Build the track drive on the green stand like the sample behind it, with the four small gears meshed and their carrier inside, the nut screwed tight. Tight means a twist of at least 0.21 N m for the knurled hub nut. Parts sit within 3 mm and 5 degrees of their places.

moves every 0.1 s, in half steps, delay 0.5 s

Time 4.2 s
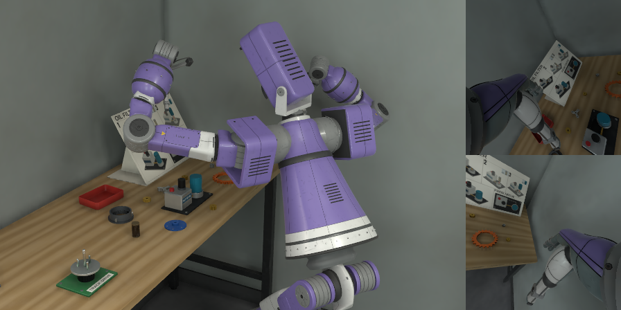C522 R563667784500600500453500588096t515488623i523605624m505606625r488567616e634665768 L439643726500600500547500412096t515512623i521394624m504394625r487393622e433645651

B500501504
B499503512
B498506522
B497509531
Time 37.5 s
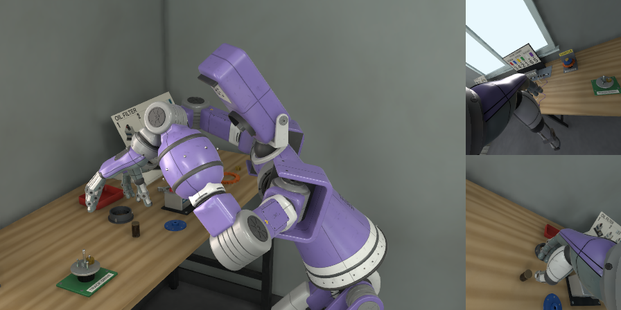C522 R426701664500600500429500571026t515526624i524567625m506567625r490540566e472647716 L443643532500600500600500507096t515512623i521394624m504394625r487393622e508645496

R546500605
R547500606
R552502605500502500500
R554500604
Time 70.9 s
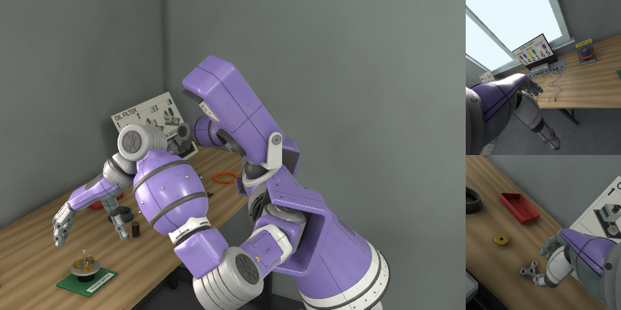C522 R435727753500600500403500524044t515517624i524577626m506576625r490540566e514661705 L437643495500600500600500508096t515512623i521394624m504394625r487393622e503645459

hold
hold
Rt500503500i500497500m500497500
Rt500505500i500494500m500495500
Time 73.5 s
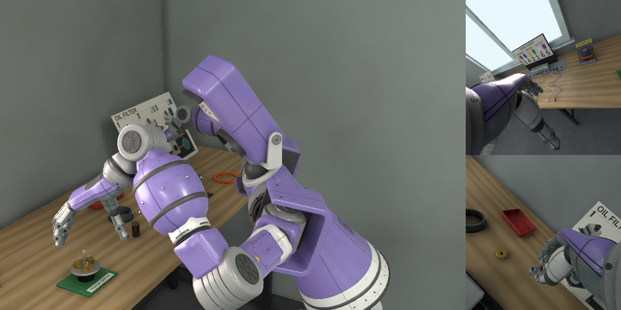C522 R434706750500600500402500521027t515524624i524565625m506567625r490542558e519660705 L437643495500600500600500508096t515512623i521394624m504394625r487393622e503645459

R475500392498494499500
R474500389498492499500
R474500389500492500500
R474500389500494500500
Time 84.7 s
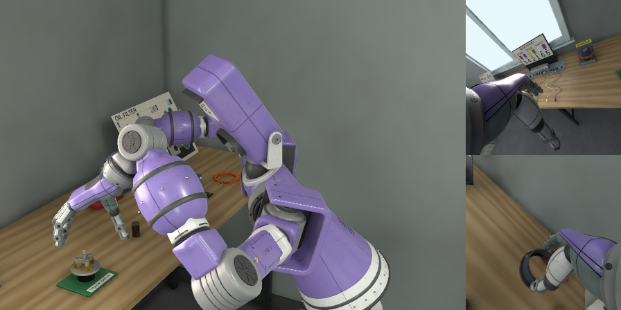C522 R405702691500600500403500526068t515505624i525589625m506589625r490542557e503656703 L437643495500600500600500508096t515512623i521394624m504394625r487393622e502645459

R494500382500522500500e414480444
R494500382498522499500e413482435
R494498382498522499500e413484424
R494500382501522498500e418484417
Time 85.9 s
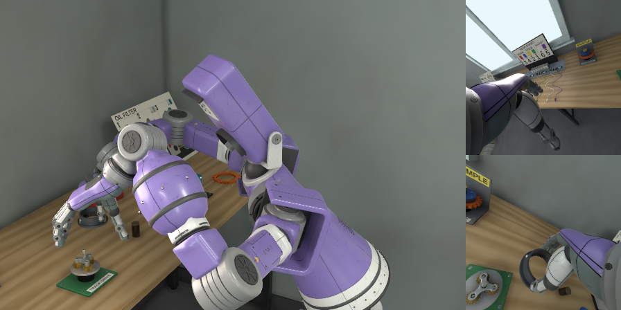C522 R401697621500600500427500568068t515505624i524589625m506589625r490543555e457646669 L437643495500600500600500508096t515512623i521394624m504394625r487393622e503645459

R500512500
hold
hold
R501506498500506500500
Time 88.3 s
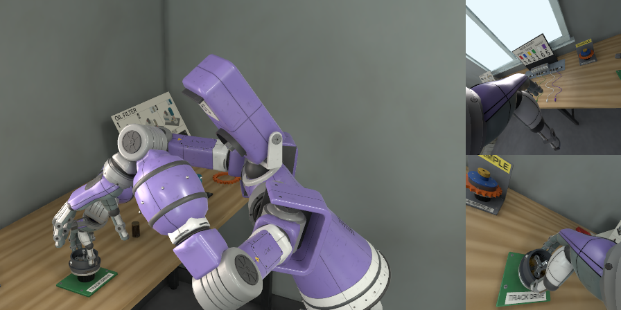C522 R400717599500600500435500576068t515505624i524588625m506589625r490543555e447653646 L437643495500600500600500508096t515512623i521394624m504394625r487393622e503645459

hold
Rt501523499i498487500m501489499
Rt500508500i499496500m500496500
Rt500499500i500501500m500501500
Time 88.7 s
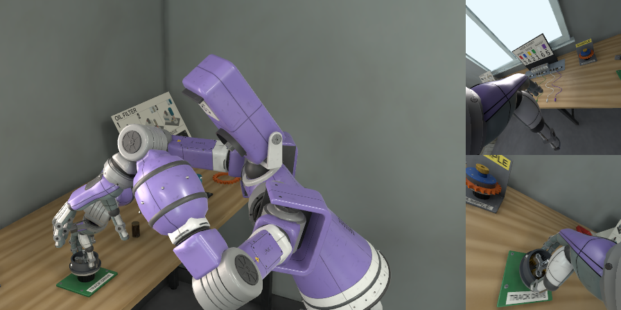C522 R400720599500600500436500577068t515505624i524588625m506589625r490543555e447654646 L437643495500600500600500508096t515512623i521394624m504394625r487393622e503645459

R500500500t500499500i500501500m500501500
Rt500499500i500502500m500502500
R500496500t500498500i500502500m500502500
R500480500t500494500i500505500m500506500r500499502
R500456500t500490500i500510500m500510500r500499505
R499426502t500488499i500512499m500513500r500499505
R503410508500502500500t500491499r500499506e506450511
R520424538500504500500i500504499r500499505e519452541
R538456570500506500500i500502500r500499504e529454565
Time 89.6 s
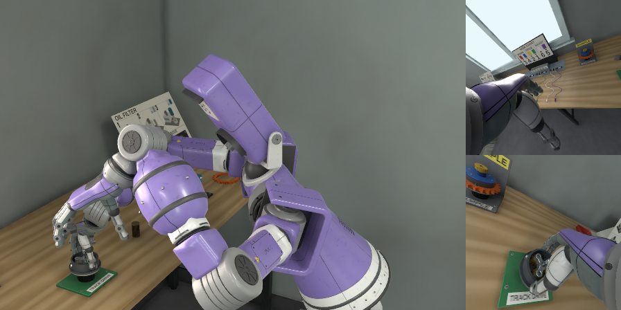C522 R400720599500600500437500577074t515502624i524591625m506591625r490543555e447655646 L437643495500600500600500508096t515512623i521394624m504394625r487393622e502645459

R550482594r500500503e541466588
R553494602501504498500e547486595
R554500604501506498500e554500595
R554500604501506498500
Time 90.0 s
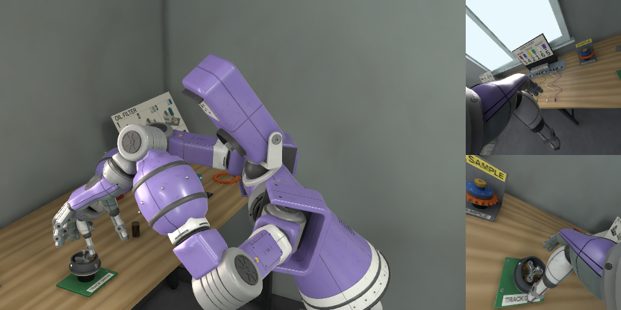C522 R400707599500600500437500578096t515489623i524604625m506605625r490541561e448648647 L437643495500600500600500508096t515512623i521394624m504394625r487393622e502645459

R553502602501504498500
R553500602501504498500
R555502602501506498500
R553502602500506500500e590518573
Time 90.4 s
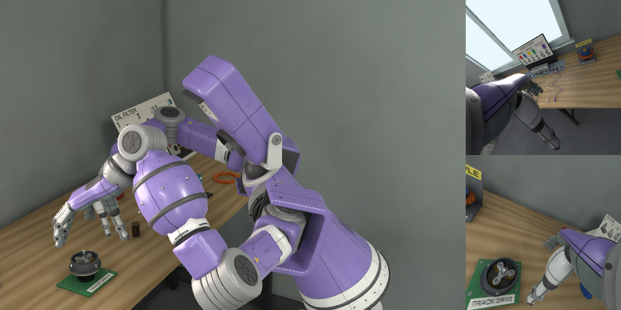C522 R409701616500600500439500579096t515487623i524606624m506606625r490540566e455641664 L437643495500600500600500508096t515512623i521394624m504394625r487393622e502645459

R553502602502506501500
R552500599
R553500602501504498500
R554500604501506498500
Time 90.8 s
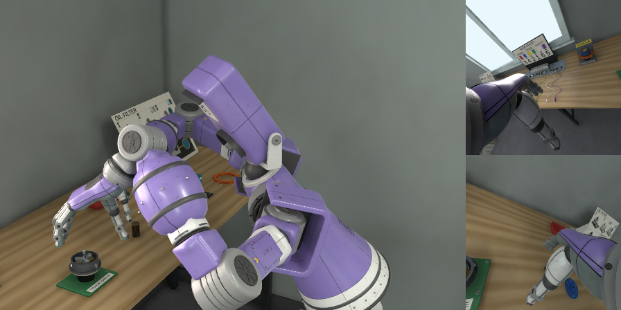C522 R420701637500600500442500581096t515487623i524606624m506606625r490541566e470644683 L437643495500600500600500508096t515512623i521394624m504394625r487393622e502645459

R555500602
R553500602502506501500
R553500602
R553502604500506500500
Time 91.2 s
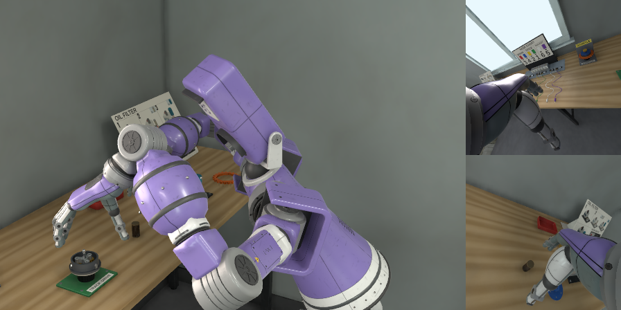C522 R432701658499600500445500583096t515487623i524606624m506606625r490541566e490649698 L437643495500600500600500508096t515512623i521394624m504394625r487393622e502645459

R555500602e600544489
R553500602500506500500e592542484
R553500602502506501500e581536479
R553500602e573530476
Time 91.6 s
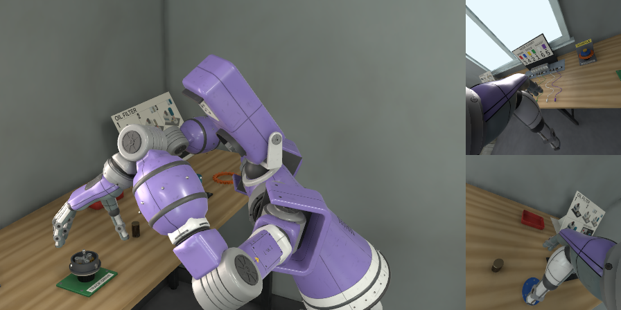C522 R443701679500600500448500585096t515487623i524606624m506606625r490541566e515659705 L437643495500600500600500508096t515512623i521394624m504394625r487393622e502645459

R555502602502504501500e565526476
R553500602502506501500e551516479
R555500602e544512480
R554500600500504500500e534512483
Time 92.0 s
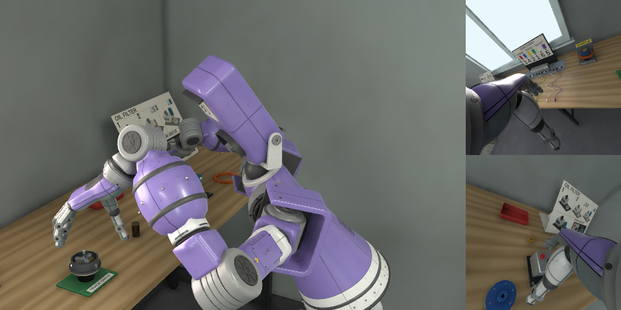C522 R454701700500600500451500587096t515487623i524606624m506606625r490541566e537669703 L437643495500600500600500508096t515512623i521394624m504394625r487393622e502645459

R555500602500506500500e527508487
R553500604502506501500e518500492
R553500602502506501500e510500495
R553500602502506501500e503500499
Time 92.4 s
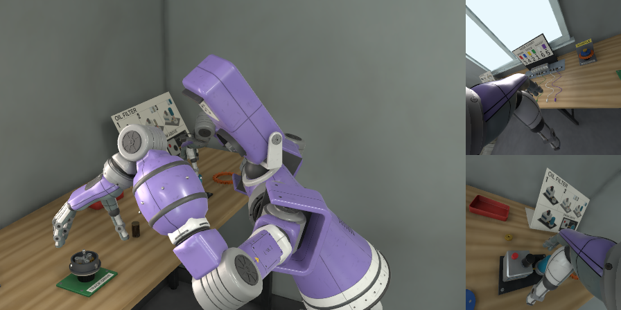C522 R466701722500600500454500589096t515487623i524606624m506606625r490541566e550674699 L437643495500600500600500508096t515512623i521394624m504394625r487393622e502645459

R555500602e497494503
R553500604503504499500e489492506
R553502602503506499500e481492510
R550506598502506501500
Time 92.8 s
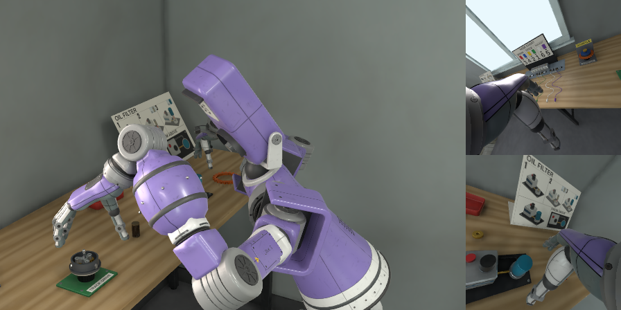C522 R477701742500600500457500590096t515487623i524606624m506606625r490541566e556675696 L437643495500600500600500508096t515512623i521394624m504394625r487393622e502645459

R546524592502506501500
R537546576
R525572552503504499500
R513584528
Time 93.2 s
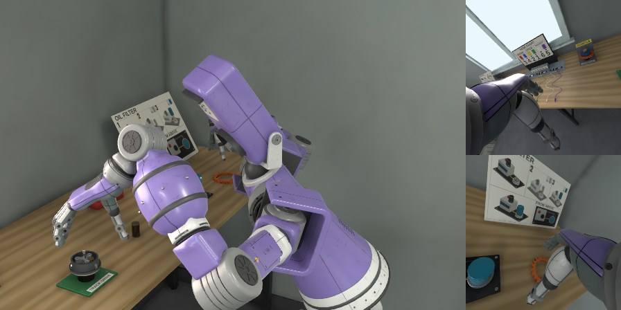C522 R489701764500600500460500591096t515487623i524606624m506606625r490541566e555674696 L437643495500600500600500508096t515512623i521394624m504394625r487393622e502645459

R503578510502504501500
R499562502
R498534499
hold
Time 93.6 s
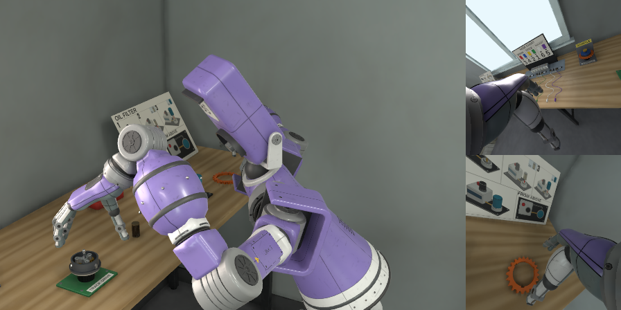C522 R498706782500600500463500593096t515487623i524606624m506606625r490541566e550672699 L437643495500600500600500508096t515512623i521394624m504394625r487393622e502645459

R498500499
R500500500
hold
hold
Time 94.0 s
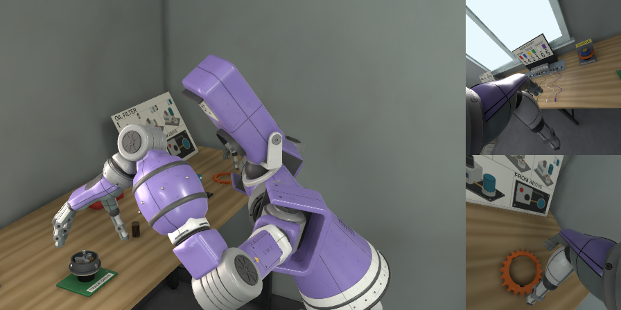C522 R500721786499600500465499594096t515487623i524606624m506606625r490541566e548676699 L437643495500600500600500508096t515512623i521394624m504394625r487393622e502645459

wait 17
R491512496
R481524493
R476532491e495498502
R479536492e497494501
R489536496e495498502
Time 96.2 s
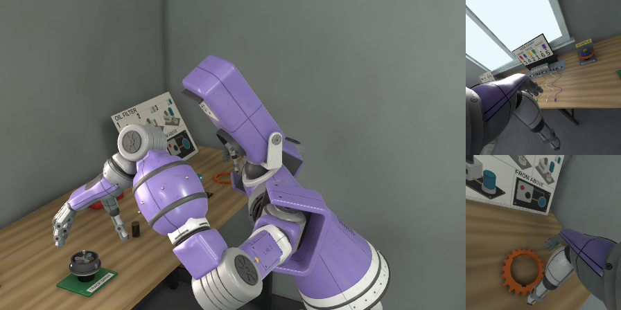C522 R500723786499600501465499594096t515487623i524606624m506606625r490541566e548677699 L437643495500600500600500508096t515512623i521394624m504394625r487393622e502645459

R494536498
R498528499
R500520500
R502510501
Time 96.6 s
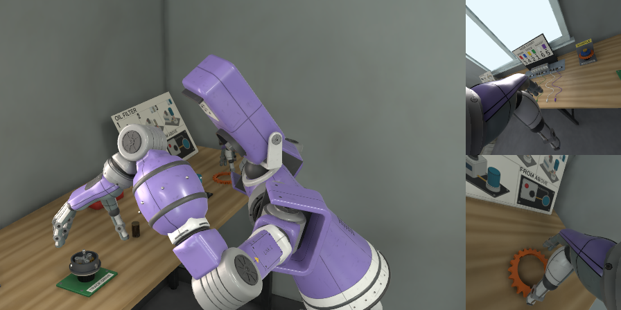C522 R497728784500600501465499594096t515487623i524606624m506606625r490541566e547677699 L437643495500600500600500508096t515512623i521394624m504394625r487393622e502645459

hold
R500504500
hold
Rm501501500
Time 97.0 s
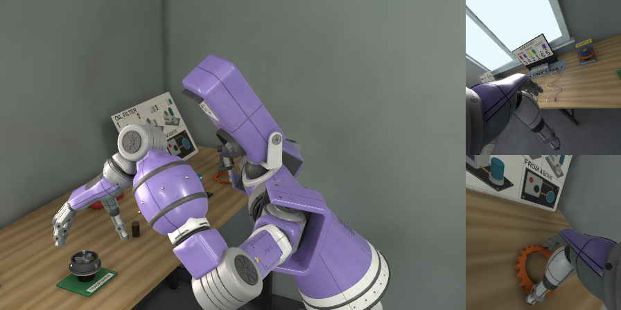C522 R495734784499600501465499594096t515487623i524606624m506606625r490541566e546677699 L437643495500600500600500508096t515512623i521394624m504394625r487393622e502645459

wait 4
Rt500510502i500496501m500495501
Rt500511502m500494500
Rt500505501i500494500
Rt500505501i500497501m500499500
